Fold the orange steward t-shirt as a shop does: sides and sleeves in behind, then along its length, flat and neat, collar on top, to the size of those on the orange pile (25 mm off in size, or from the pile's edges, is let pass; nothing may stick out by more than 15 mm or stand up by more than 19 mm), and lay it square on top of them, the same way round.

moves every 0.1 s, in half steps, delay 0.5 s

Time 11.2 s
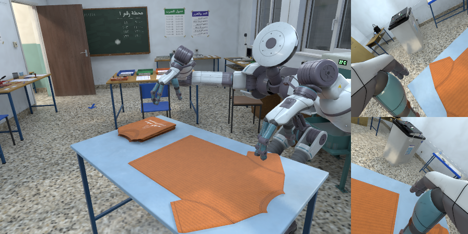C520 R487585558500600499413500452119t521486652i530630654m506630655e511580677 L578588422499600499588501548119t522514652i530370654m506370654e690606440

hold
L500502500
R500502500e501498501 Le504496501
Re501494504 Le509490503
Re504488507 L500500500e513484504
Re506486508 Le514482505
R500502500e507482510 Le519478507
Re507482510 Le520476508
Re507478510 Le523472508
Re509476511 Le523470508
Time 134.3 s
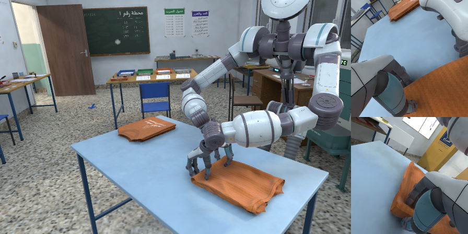C520 R556658519510599488563484424032t521530653i530581655m506583655e522596654 L524658490512599490573484434032t521469653i530418655m506417654e645581476

R503504497499502499500t500507500i500491499m500494500 L507506496t500494500i500508500m500505500
R504504496t500507500i500491499m500494500 L506504494t500493499i500508499m500505500
R503506497499500499500t501508499i500492499m500494499 L506504494500500497500t500493499i500509499m500506500
R503506494t501503499i500498499m500493499 L506506494499500496500t500497499i500509498m500506499
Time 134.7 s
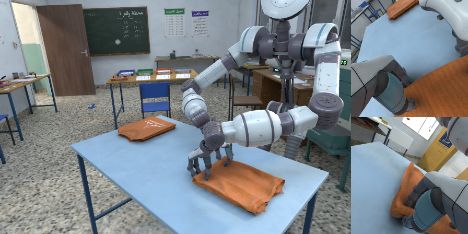C520 R557658517511599487563483424021t521534654i530575656m506578655e522596654 L525658489513598488573482434021t521465654i530424655m506423655e645580476

R503506494499500499500m500493499 L506506494i500504498m500506499
R504504496 L506504494499500499500m500506499
R504504496499500499500t501506499i500496499m500498499 L506504494499500499500i500501499m500506500
Rt502513497i500492497m500497498 Lm500506500
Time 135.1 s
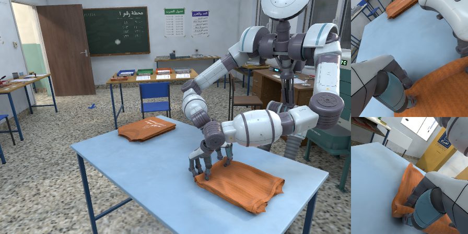C520 R558658516512598485562481424011t520538654i530568656m506571655e523597653 L526658488515598487572480434011t521461654i530431656m506429655e645580476

Rt502520495i499487496m500495497 Lm500507499
Rt502523493i499486494m501493496 Lt501490498i499506498m500503498
R500506500 L503506497t501482495i499511496m501505496
Ri499486494 Lt502476493i499515495m501507496
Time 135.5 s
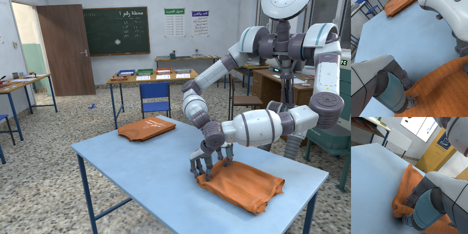C520 R558658516512598484562480424011t521537654i530569655m506568655e523598653 L527658488516598486572479434010t521462654i530432655m506433655e645579475

Ri499486495m500493497
hold
Lt502477493i500513495
hold
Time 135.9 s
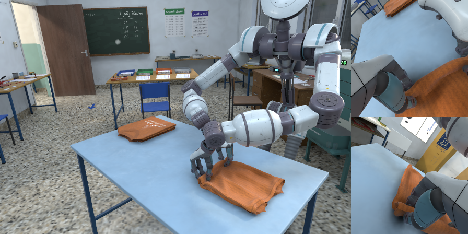C520 R558658515513598484562480424006t521541653i530567655m506568654e523598653 L527658487516598486572479434007t521461654i530433655m506435655e645579475

hold
hold
hold
hold
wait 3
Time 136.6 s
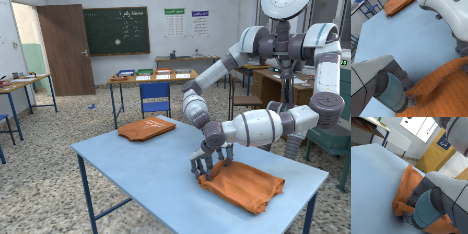C520 R559658515513598484562480424006t520541653i529567655m506568654e523598653 L527658487516598486572478434005t521461654i531434655m506435655e645579475

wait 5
R500500500 L500500497
R500494500 L500494497
R500484500503500503500 L501486496503500503500
R501476499504500504500 L504476496
R503462497506500506500 L506462494504500504500
R504454496506500506500 L506452494506500506500
R506448494507500507500 L507448493509500508500
R507448493509500505500 L507446490509500508500
R508444491510500507500 L508446489509500508500e525484483
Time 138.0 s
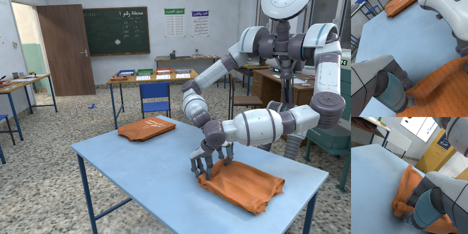C520 R558655515511598486563482424006t520541653i529567655m506568654e522596653 L527656487515598487572480434005t521460654i531435655m506435655e647579474

R508446491509500508500 L508446489510500507500e525482483
R510446490510500510500 L511446488510500507500
R510448490510500510500 L511448488511500508500
R510444487510500510500e484466459 L511446486510500510500
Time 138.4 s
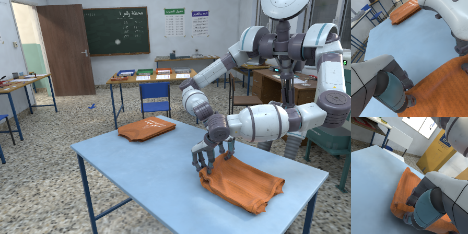C520 R560644514507599491563489423006t520541653i529567655m506568654e519592649 L528644486509599492573488433005t521460654i531435655m506435655e651577471

R512448487510500510500e485464458 L512448487510500510500
R514450486511500508500 L514452486510500510500
R512452487511500508500 L512454487510500510500m500508496
R511460488509500508500 L511462488510500507500
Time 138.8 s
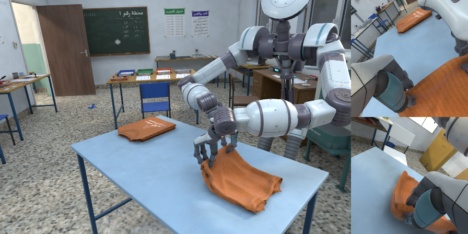C520 R561635513501600497564497423006t520541653i529566655m506568654e516587643 L530634484505600498573495432005t521460654i531435655m506435655e657574468

R508470491507500507500 L510470490507500507500
R506482494504500504500 L506480494i498513495
R501488496503500503500 L503490497503500503500
R501494499
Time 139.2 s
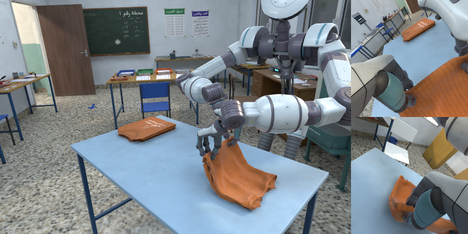C520 R563623510494600505563507423006t520541653i529566655m506568654e514580634 L533623481497600505573506432004t521460654i531435655m505435655e662573466

Lt503477493
hold
hold
Li500514494m501509496
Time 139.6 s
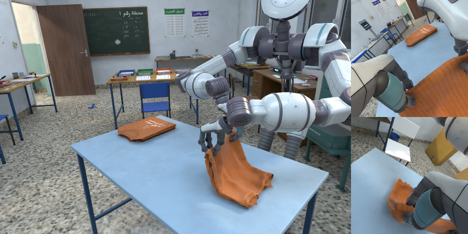C520 R564620509491599507563511423006t520541653i529566655m506568654e513577629 L533620480494600508573510432004t521460654i529434655m505435655e665572465

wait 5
R501498499 L500496500
R501494499 L501494499
R501490499501500501500 L503490497
R503486497 L503486497501500501500
R504478496503500503500 L504476496503500503500
R506470494504500504500 L506470494504498504500e510488493
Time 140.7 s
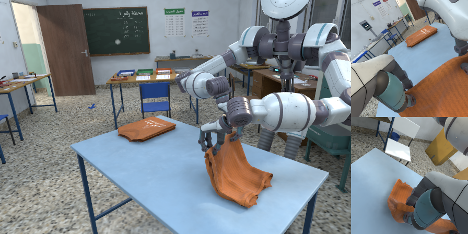C520 R564619509491599507563511423006t520541653i529566655m506568654e513577629 L534619480494599509573510432004t521459654i530434655m505436655e665573465

R507460493506500506500 L507462493506498506500e514486491
R508454491506500506500 L507454493506500506500
R508446491506500506500 L508448491507500507500
R508440491507500507500 L507440490507500507500
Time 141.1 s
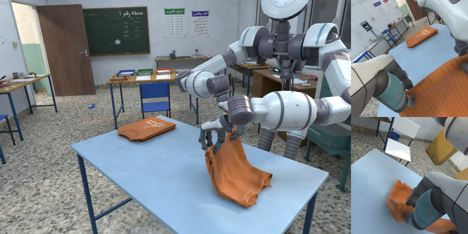C520 R565616509490599509563513423006t520541653i529566655m506568654e513576627 L534616479493599510573511433004t521459654i530434655m505436655e666572464

R508436491509500508500 L508438491507500507500
R508434491509500508500 L507434493509500508500
R505432491509500508500e496448458 L507434493510500507500e511484491
R506434494509500508500e496446458 L504434493510500507500e508482491
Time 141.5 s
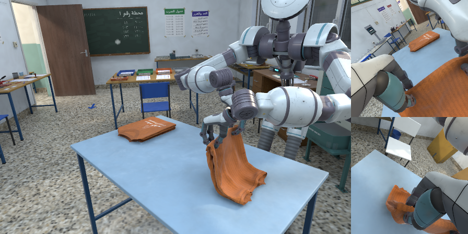C520 R566608508487598512563518424005t520541653i529566655m506568654e512571621 L535608478490599513573516433004t521459654i530434655m505436655e669569463

R504436496509500508500 L503436494509500508500e507484493
R504440496509500508500 L504442496509500508500
R503444494509500508500 L503444497509500508500
R503448497510500507500 L501448499507500507500
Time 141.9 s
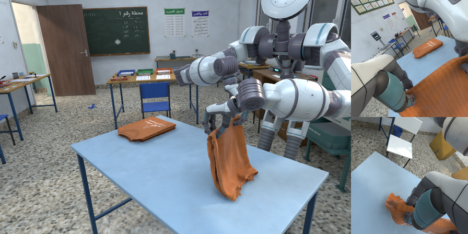C520 R568593506481597518561526425005t520541653i529566655m506568654e511562613 L537593477484597519572525435004t521459654i530434655m505436655e671567461

R500452497509500505500 L501452499507500507500
R499452499507500507500 L499454499507500507500
R489454503507494507500 L494458497507494507500
R476456508507488507500 L486456497507490507500e504490496
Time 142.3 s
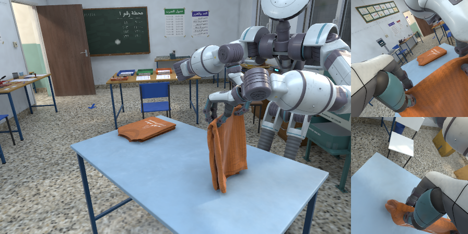C520 R568582506476594523560533427005t520541653i529566655m506568654e511552606 L537583476480595524570531436004t521459654i530434655m505436655e672564460

R456458514507482507500 L477458495507482507500
R442462517506478508500 L469460495506476508500
R430466521506472508500 L463466495504472507500
R425472523506470506500 L462472497504470507500
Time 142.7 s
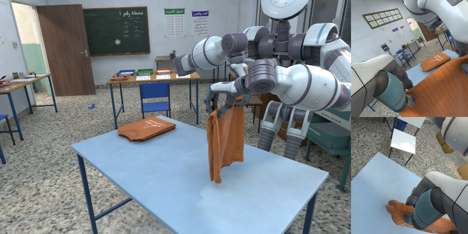C520 R567573506472592527559539430005t520541653i529566655m506568654e512545601 L537573476475592529569538439004t521459654i530434655m504436655e673564460

R427480521504470504500e486478531 L463480498503470506500
R431486520503474503500 L466490498501472504500
R432492518503474503500 L467494499500474503500
R435498518501476501500 L469500501500474503500
